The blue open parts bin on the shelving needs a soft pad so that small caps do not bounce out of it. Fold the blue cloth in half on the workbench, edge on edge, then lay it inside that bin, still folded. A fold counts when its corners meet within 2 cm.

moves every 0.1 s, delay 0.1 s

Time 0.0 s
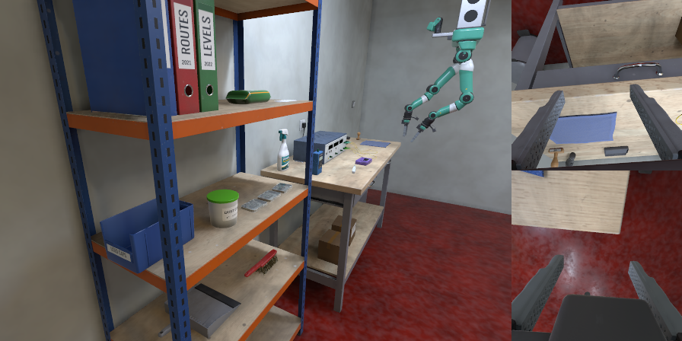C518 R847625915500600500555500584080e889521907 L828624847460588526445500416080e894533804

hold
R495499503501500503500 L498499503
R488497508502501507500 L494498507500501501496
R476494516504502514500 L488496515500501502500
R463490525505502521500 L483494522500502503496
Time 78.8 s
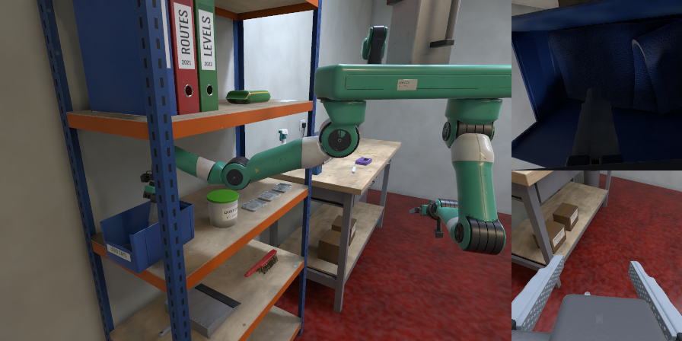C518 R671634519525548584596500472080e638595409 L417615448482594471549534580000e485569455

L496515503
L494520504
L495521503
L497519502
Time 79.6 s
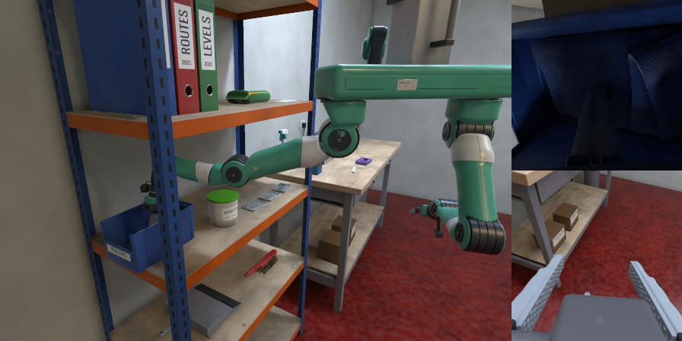C518 R671634519525548584596500472080e638595409 L415625449482594471549534580000e485567456

hold
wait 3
L500501500
hold
L500502500
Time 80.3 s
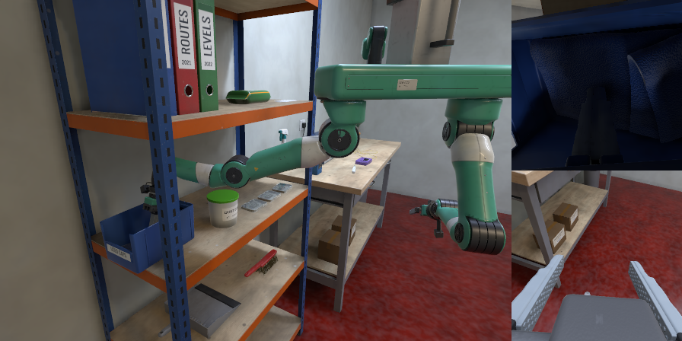C518 R671634519525548584596500472080e638595409 L415626449482594471549534580000e485567456

L499502499
L499502499
L498502497
L498502495
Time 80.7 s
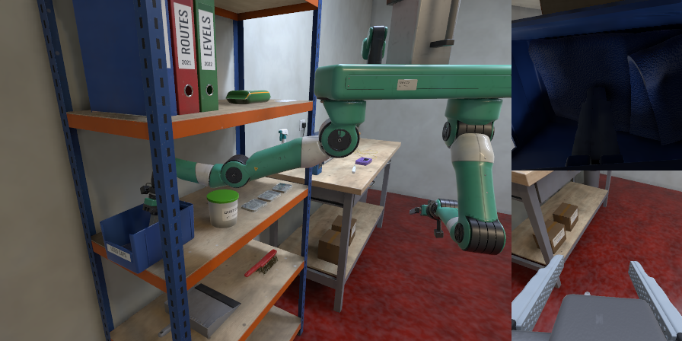C518 R671634519525548584596500472080e638595409 L415626449482594471549534580000e485567456

L497501494
L497501493
L496500493
L496501492
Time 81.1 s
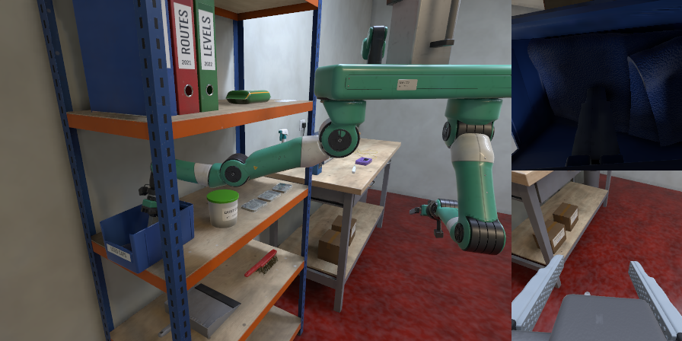C518 R671634519525548584596500472080e638595409 L414627447482594471549534580000e484565455

L497501493
L498501495
L499501497
hold
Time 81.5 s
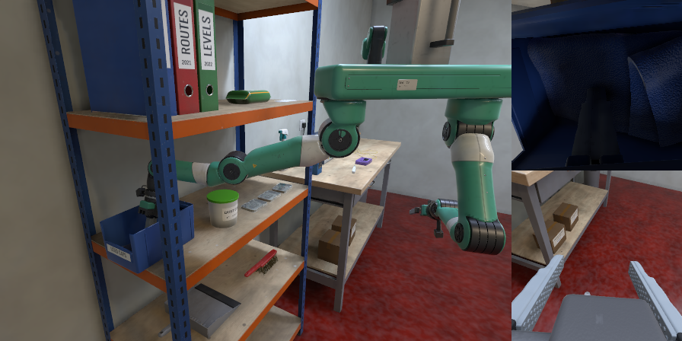C518 R671634519525548584596500472080e638595409 L413627445482594471549534580000e483563454

hold
hold
L499496500499500500517
L499493501499500500527
L498493504
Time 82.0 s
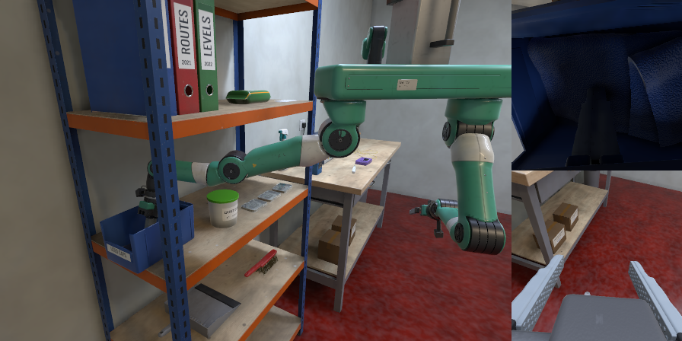C518 R671634519525548584596500472080e638595409 L413626444482594471549534580005e483562454

L499496506500500500526
L499498508
L500499508500500500513
L501499508
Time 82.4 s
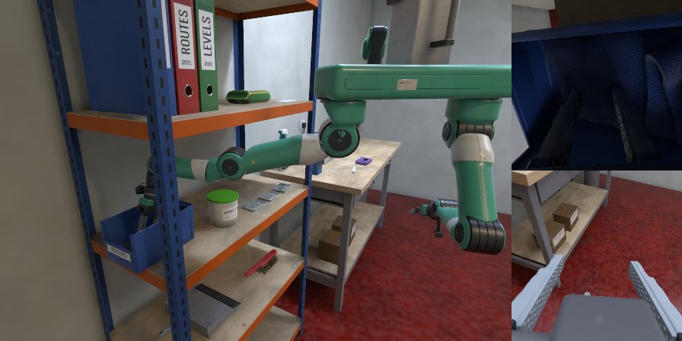C518 R671634519525548584596500472080e638595409 L413625446482594470549535580045e482560455

L502498508500500500513
L503498508
L504498508500500499512
L505498509
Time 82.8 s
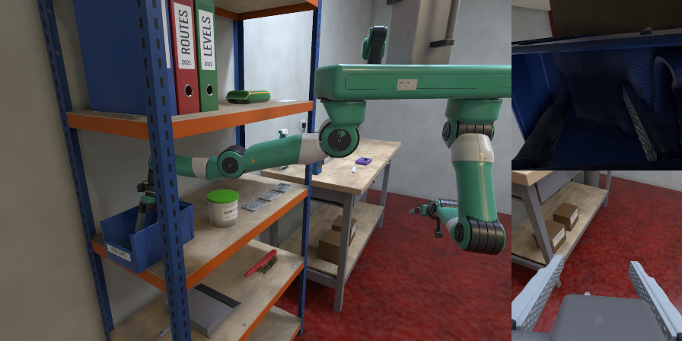C518 R671634519525548584596500472080e638595409 L413624449482594470549535580070e483560457

L506498509500500500505
L507497510
L507497509
L506494509
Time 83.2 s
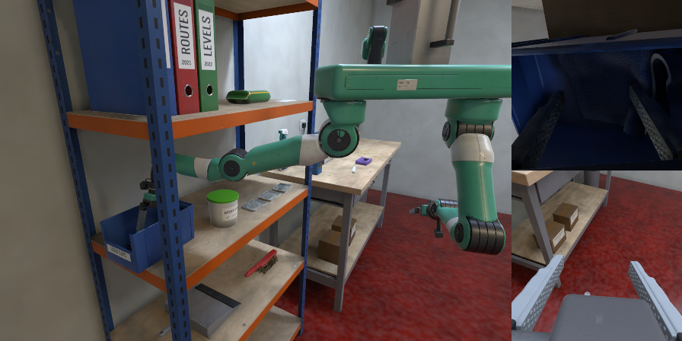C518 R671634519525548584596500471080e638595409 L415623452482594470549535580080e484565458

L505491508
L505488507
L505486507
L504484507
